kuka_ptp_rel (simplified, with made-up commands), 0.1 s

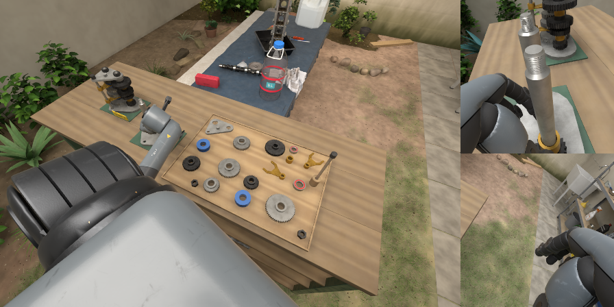R joints 5 135 -29 134 70 -17 62, 487 -380 331, 0 0 -100, 100 0 0, 96, tips 17 -13 122, 29 106 123, 6 107 125, -18 107 121. L joints -17 22 26 95 -9 -68 107, 335 677 88, 43 13 -89, 44 -90 8, 23, tips 17 -19 123, 26 -72 125, 6 -44 66, -13 -42 59. Torso joints 815. Base. Head 43 54. Camera 104 50 720, 43 40 -81, 68 -73 0

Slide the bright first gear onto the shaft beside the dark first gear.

R: PTP_REL {A1 -0.02, A2 -0.04, A3 0.05, A4 0.00, A5 -0.03, A6 -0.06, A7 0.03}
L: PTP_REL {A1 -0.86, A2 1.02, A3 0.53, A4 3.23, A5 1.54, A6 -2.88, A7 -0.59}
L: GRIP(25.8)
L: SET_thumb({thumb_x -0.3, thumb_y -1.1, thumb_z 0.0})
L: SET_middle({middle_x 0.0, middle_y 0.8, middle_z 2.8})
L: SET_ring({ring_x 0.1, ring_y 0.9, ring_z 1.3})
